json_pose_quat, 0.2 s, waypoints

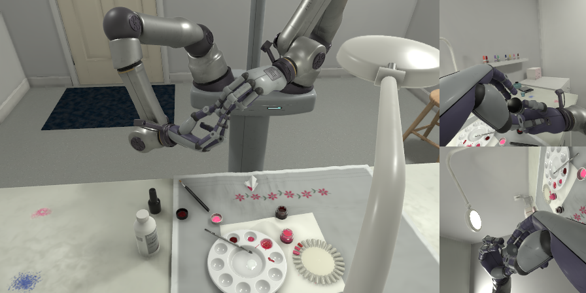R 511 -114 968, -17 69 70, 74 56 -38, 21, tips 17 33 136, 24 70 138, 6 70 138, -11 28 70. L 505 -95 986, 16 -69 -71, -80 32 -50, 44, tips 16 -21 137, 25 -82 137, 6 -81 138, -11 -31 88. Camera 1174 -88 1372, -80 -3 -60, -4 100 1
{"right": {"position": [0.511, -0.114, 0.968], "rotation": [0.854, -0.312, -0.225, -0.350], "gripper": 0.021, "thumb": [0.017, 0.033, 0.136], "index": [0.024, 0.070, 0.138], "middle": [0.006, 0.070, 0.138], "ring": [-0.011, 0.028, 0.070]}, "left": {"position": [0.505, -0.095, 0.986], "rotation": [0.105, 0.450, -0.807, 0.368], "gripper": 0.044, "thumb": [0.016, -0.021, 0.137], "index": [0.025, -0.082, 0.137], "middle": [0.006, -0.081, 0.138], "ring": [-0.011, -0.031, 0.088]}}

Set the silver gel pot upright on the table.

{"right": {"gripper": 0.006, "thumb": [0.019, 0.071, 0.119], "index": [0.022, 0.048, 0.129], "middle": [0.005, 0.050, 0.128], "ring": [-0.011, 0.028, 0.071]}, "left": {"gripper": 0.036, "thumb": [0.016, -0.025, 0.137], "index": [0.025, -0.078, 0.137], "middle": [0.005, -0.076, 0.138]}}
